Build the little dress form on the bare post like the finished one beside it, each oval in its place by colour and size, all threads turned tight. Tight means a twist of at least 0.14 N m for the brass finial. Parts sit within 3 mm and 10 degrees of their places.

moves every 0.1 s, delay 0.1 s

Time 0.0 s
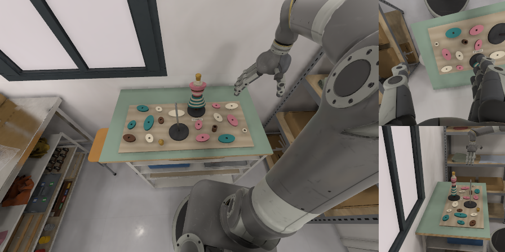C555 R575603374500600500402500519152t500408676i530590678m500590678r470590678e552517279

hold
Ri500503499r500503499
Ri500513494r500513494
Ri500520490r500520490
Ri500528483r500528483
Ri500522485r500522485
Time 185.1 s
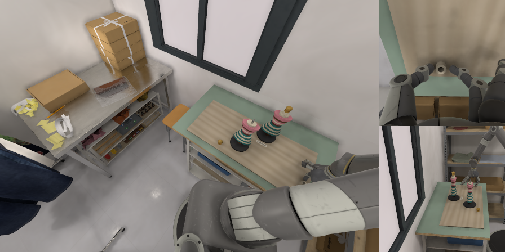C555 R658702299500600500563500578032t500471676i530625657m500526678r470625657e617548268

Rt500504498i500497503m500494498r500497503
R500500500t500506498i500493506m500490497r500493506
Rt500508497i500493506m500488496r500493506
Rt500507498i500492506m500490497r500492506
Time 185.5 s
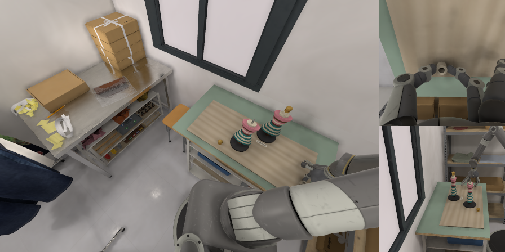C555 R658702299500600500563500578021t500476675i530622659m500521677r470622659e617549268

Ri500492506r500492506
R499497500i500492506r500492506
R499492501i500492505r500492505
R497482506i500492505r500492505
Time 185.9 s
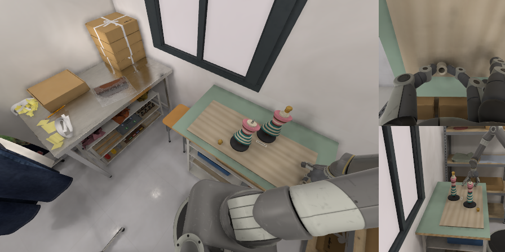C555 R658702299500600500563500578020t500477675i530612667m500520677r470612667e616548268

R494471512i500492505r500492505
R490461519i500492505r500492505
R487453525m500490497r500492504
R484450528e469474500
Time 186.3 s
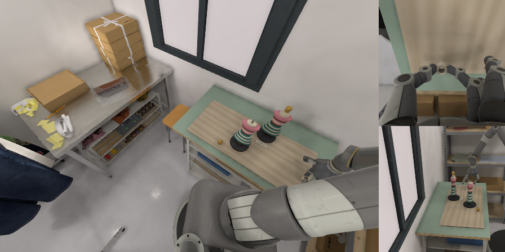C555 R655690304500600500563500578020t500477675i530603673m500520677r470603673e609541269

R482449530500501501500e469477500
R482449531r500497501e469479503
R482450532e470482504
R481451532e471484503
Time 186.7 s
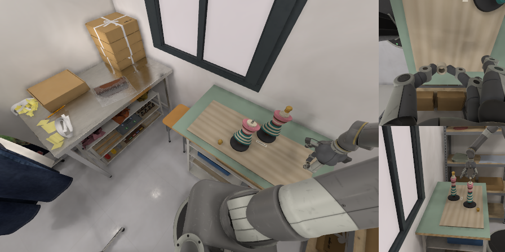C555 R648667317500600500564499577020t500477675i530600675m500520677r470597675e594530269

R481451532e473487503
R480451532e474488503
R477453532e476490503
R474455532
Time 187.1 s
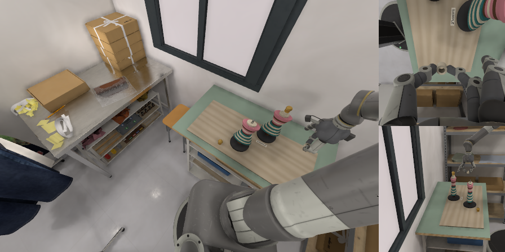C555 R639645332500600500564500577020t500477675i530599675m500520677r470595676e581523271

R470457532
R466465534
R461475538
R456487538
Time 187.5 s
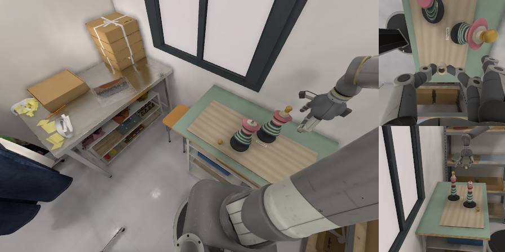C555 R626626346500600500564500577020t500477675i530599675m500520677r470595676e572520272

R451498534
R447507526
R445514516
R449517509
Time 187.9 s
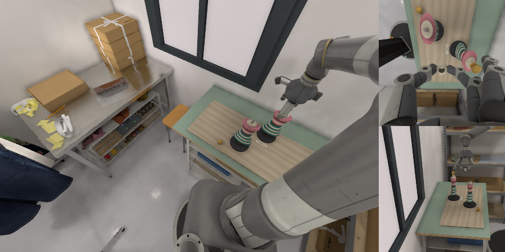C555 R604624361500600500564500577020t500477675i530599675m500520677r470595676e567519276

R457516505e493499501
R468513502e497499500
R481510500
R490507500
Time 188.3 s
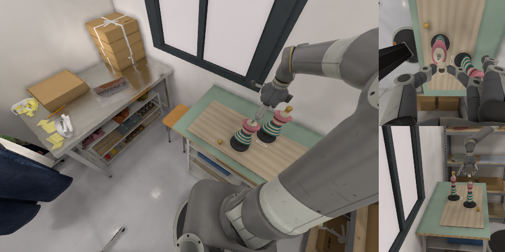C555 R585631363500600500564500577020t500477675i530599675m500520677r470595676e564519277

hold
hold
hold
hold
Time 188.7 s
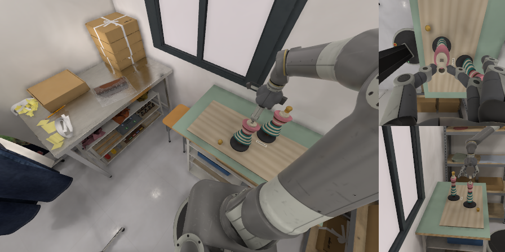C555 R582633363500600500564500577020t500477675i530599675m500520677r470595676e563519278

R499502501
R499505501
R499508500
R500509499
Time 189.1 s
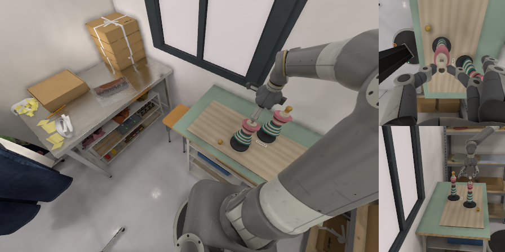C555 R582635364500600500564500577020t500477675i530599675m500520677r470595676e564519278

R500509500
R500509500
R500511500
R500511500
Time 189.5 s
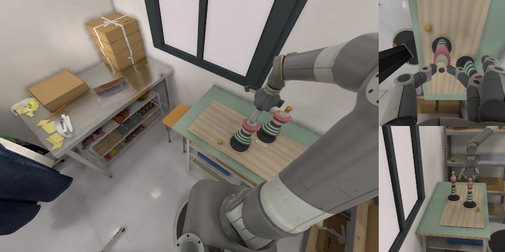C555 R582639364500600500564500577020t500477675i530599675m500520677r470595676e566520280

R500510499
R500508500t500505499m500492497
R500505500t500502499m500497499
Rt500499500m500501500
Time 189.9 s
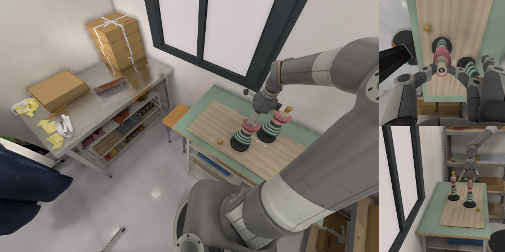C555 R582643364500600500564500577020t500477675i530599675m500520677r470595676e567521282

Rt500498500m500502500
Rt500497500m500503500
Rt500496500m500504500
Rt500495500i500512492m500505500r500514493
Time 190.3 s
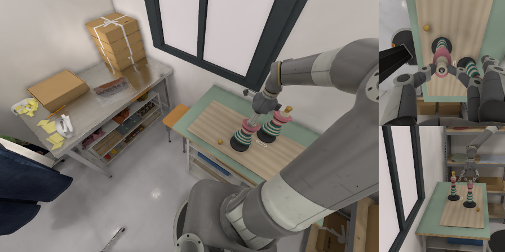C555 R582643363500600500564500577025t500475675i530599675m500523678r470595676e568521282

R500500500i500518488r500520489
Ri500519487r500522486
R500497500500499500500i500514489m500502500r500515489
R499491501i500509493r500510492
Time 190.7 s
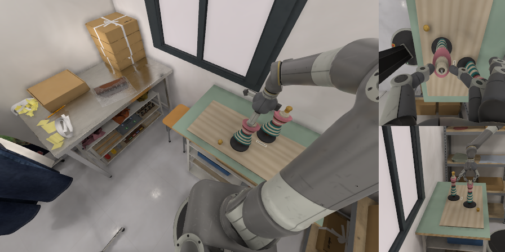C555 R582643363500600500564500577034t500470675i530615665m500527678r470613666e568521282

R494485505500496500500t500493500m500507500r500506495
R486481512500488500500i500503498r500504497
R476486519500478500500
R465499526500470500500r500501499
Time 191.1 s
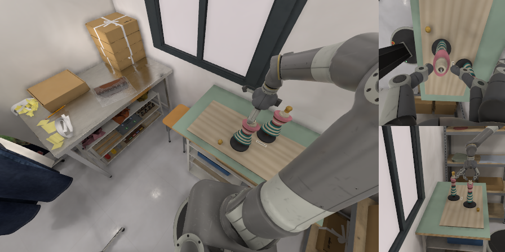C555 R579637366500600500556500583043t500466676i530624657m500533678r470623658e566520281

R459514523499465500500i500501499
R457525512500463500500e511511522
R457533500501464500500i500502498r500503497e509509517
R460539489501466500500e506509516
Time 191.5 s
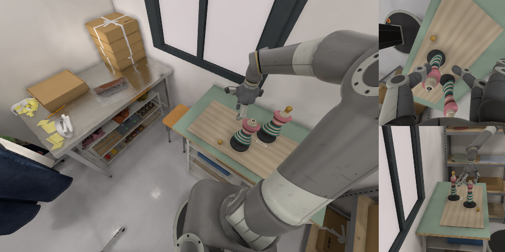C555 R562642375500600499508501600048t500463675i530623659m500535678r470622660e569524289

R465544484501466500500e507510517
R473547483500465500500
R483548483500465500500
R496549485500464501500i500503497
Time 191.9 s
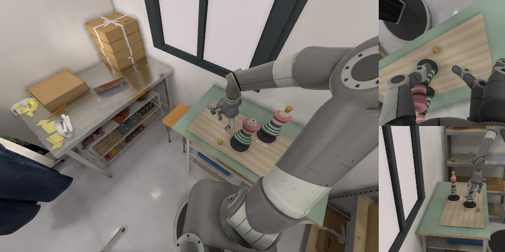C555 R546661369501600500455501589048t500463675i530623659m500535678r470622659e573529299

R506546488501467501500
R512540492501474500500
R510532494500482500500
R506523497500490500500
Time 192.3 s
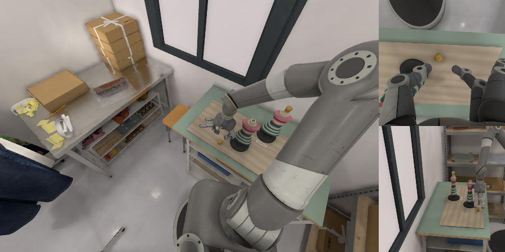C555 R548683363500600500416500554048t500463675i530622659m500535678r470622659e581539310

R504513499
R501505500501499500500
hold
hold
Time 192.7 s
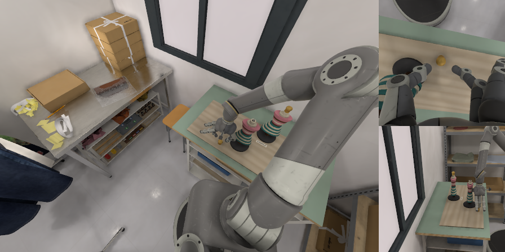C555 R549689363500600500413500549048t500463675i530622659m500535678r470622659e582541312

hold
R501509500e504507506
R501518500
R501524501
